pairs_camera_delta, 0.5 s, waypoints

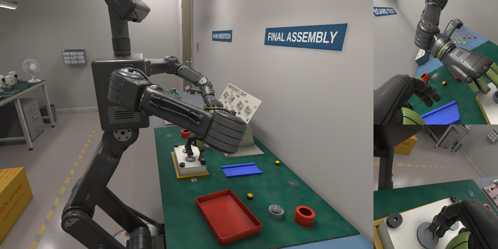R 35 134 981, -5 91 42, -70 -33 64, 38, tips 14 19 125, 24 73 125, 6 72 126, -10 40 66, -21 40 59. L 113 -6 1066, 1 100 2, -31 -2 95, 61, tips 15 -9 125, 23 -85 126, 6 -84 125, -10 -40 66, -22 -39 60. Base. Camera 564, -1 -93 -37

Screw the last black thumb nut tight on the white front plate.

R: position x=+5 y=-11 z=-6 rotation rx=-1.0 ry=+0.9 rz=-0.5 grip=+22 thumb thumb_x=+0 thumb_y=-16 thumb_z=-1 index index_x=+0 index_y=+0 index_z=+0 middle middle_x=+0 middle_y=+1 middle_z=+0 ring ring_x=+0 ring_y=+0 ring_z=+0 little little_x=+0 little_y=+0 little_z=-1 | L: position x=+2 y=+1 z=+0 rotation rx=+0.0 ry=+0.0 rz=+0.1 grip=+1 thumb thumb_x=+0 thumb_y=+0 thumb_z=+0 index index_x=+0 index_y=+0 index_z=-1 ring ring_x=+0 ring_y=+0 ring_z=+0 little little_x=+0 little_y=+0 little_z=+0 | base forward=+0 left=+0 turn_left=+0.0
